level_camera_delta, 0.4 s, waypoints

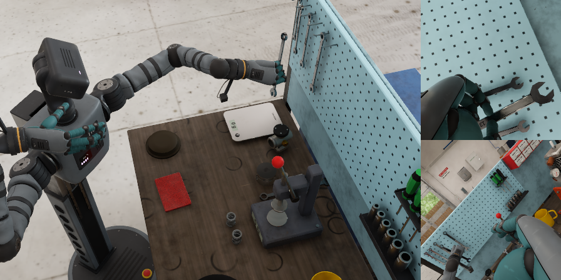R -321 845 766, 55 18 82, 83 4 -56, 96, tips 15 -12 123, 21 106 124, 4 106 125, -13 107 122, -28 104 102. L 207 1064 1157, 59 36 72, -78 6 62, 1, tips 17 -34 107, 19 -56 107, 7 -45 63, -10 -43 56, -22 -41 51. Camera 1481, -1 77 63, 100 2 0

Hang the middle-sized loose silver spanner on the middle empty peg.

R501500500500500500500 L533466526519511495499t500494497i500504498m500500501r500500500l501500501
